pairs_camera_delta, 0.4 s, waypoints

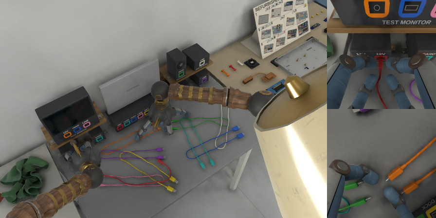R 1 92 1418, 5 60 80, -48 -68 55, 22, tips 0 -20 162, 146 0 158, 0 21 162, -146 0 158. L -373 207 1272, -41 -14 90, 32 -95 0, 33, tips 0 26 179, 26 0 179, 0 -26 179, -26 0 179. Base. Camera 1184, -5 -60 -80

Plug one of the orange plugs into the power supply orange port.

R: position x=-24 y=+12 z=-8 rotation rx=+0.1 ry=+0.0 rz=+0.0 grip=-1 thumb thumb_x=+0 thumb_y=+0 thumb_z=+0 index index_x=+0 index_y=+0 index_z=+0 middle middle_x=+1 middle_y=-2 middle_z=+1 ring ring_x=+0 ring_y=+0 ring_z=+0 | L: position x=+37 y=-29 z=-55 rotation rx=+8.1 ry=+8.0 rz=-5.9 grip=-6 thumb thumb_x=+0 thumb_y=-4 thumb_z=-1 index index_x=-5 index_y=+0 index_z=-2 middle middle_x=+0 middle_y=+5 middle_z=-2 ring ring_x=+5 ring_y=+0 ring_z=-2 | base forward=+0 left=+0 turn_left=+0.0
